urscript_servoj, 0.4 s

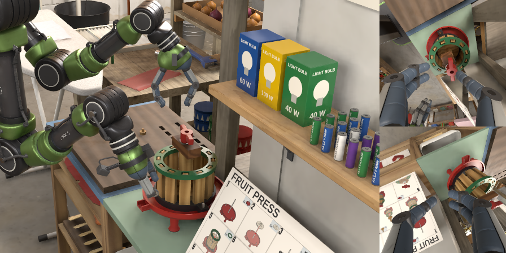R joints 58 -6 137 0 -100 -127, 330 -478 1032, 48 22 -85, 13 94 31, 22, tips 0 -20 145, 12 19 147, -12 19 146. L joints -47 36 95 -6 -88 -157, 497 -241 1117, -7 -19 -98, 90 -43 2, 50, tips 0 34 145, 12 -33 147, -12 -33 146. Torso joints 681. Base. Camera -115 -1528 1773, 41 79 -46, 90 -44 3
servoj([1.0070, -0.0998, 2.3987, 0.0056, -1.7487, -2.2106]) # right
rq_move(211) # right
set_thumb([0.000, -0.020, 0.145]) # right
set_index([0.012, 0.019, 0.147]) # right
set_middle([-0.012, 0.019, 0.146]) # right
servoj([-0.8129, 0.6197, 1.6665, -0.0971, -1.5441, -2.7316]) # left
rq_move(154) # left
set_thumb([0.000, 0.034, 0.145]) # left
set_index([0.012, -0.033, 0.147]) # left
set_middle([-0.012, -0.033, 0.146]) # left
set_torso([0.681])
set_base([0.000, 0.000, 0.0000])

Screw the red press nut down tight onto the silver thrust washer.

servoj([1.0074, -0.0989, 2.3967, 0.0056, -1.7477, -2.2109]) # right
set_index([0.012, 0.018, 0.147]) # right
set_middle([-0.012, 0.018, 0.146]) # right
servoj([-0.7098, 0.4063, 2.0234, -0.1683, -1.6867, -2.5756]) # left
set_index([0.012, -0.034, 0.146]) # left
